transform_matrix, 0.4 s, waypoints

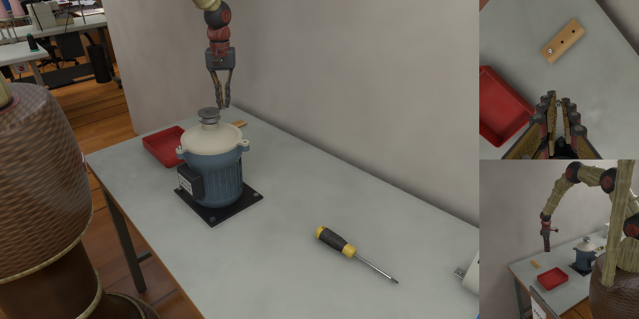R 662 186 158, -1 -1 -100, 88 -47 -1, 8. Base. Camera 278 -806 623, 33 76 -55, 90 -43 -5
matrix: 0.467 0.884 -0.012 0.662 0.884 -0.467 -0.010 0.186 -0.015 -0.006 -1.000 0.158; gripper: 0.008
base: 0.000 0.000 0.000

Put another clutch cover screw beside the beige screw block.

matrix: 0.910 0.414 -0.004 0.710 0.414 -0.910 -0.003 0.263 -0.005 0.001 -1.000 0.098; gripper: 0.006
